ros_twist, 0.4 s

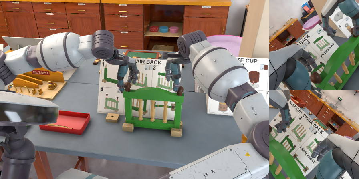R 829 -245 1054, 0 0 -100, 88 48 0, 70, tips 27 8 153, 33 98 154, 9 98 154. L 761 -51 1048, 0 0 -100, -98 20 0, 60, tips 22 -18 153, 34 -99 155, 10 -98 155. Camera -158 -426 1634, 80 29 -53, 33 -94 -2

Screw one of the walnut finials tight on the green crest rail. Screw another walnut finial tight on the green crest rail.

right_twist: {linear: {x: 0.028, y: -0.051, z: -0.001}, angular: {x: 0.00, y: 0.00, z: 0.01}}
right_gripper: {position: 0.051}
right_thumb: {thumb_x: -0.009, thumb_y: 0.015, thumb_z: -0.002}
right_index: {index_x: 0.000, index_y: 0.000, index_z: 0.000}
right_middle: {middle_x: 0.000, middle_y: 0.000, middle_z: 0.000}
left_twist: {linear: {x: 0.002, y: 0.001, z: 0.000}, angular: {x: 0.00, y: 0.00, z: 0.01}}
left_gripper: {position: 0.061}
left_thumb: {thumb_x: 0.000, thumb_y: 0.000, thumb_z: 0.000}
left_index: {index_x: 0.000, index_y: 0.000, index_z: 0.000}
left_middle: {middle_x: 0.000, middle_y: 0.000, middle_z: 0.000}
